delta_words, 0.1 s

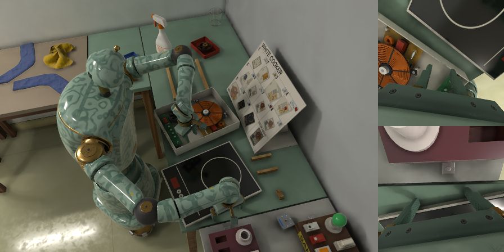R 107 1141 423, 4 100 -1, -92 3 -40, 110. L -38 1058 754, 12 99 6, -67 13 -73, 43. Base. Camera 1159, -4 79 61, 100 5 0

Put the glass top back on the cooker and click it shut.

R right 0 L right 6 down 1 near 15 cw 9 tipleft 3 B500500500
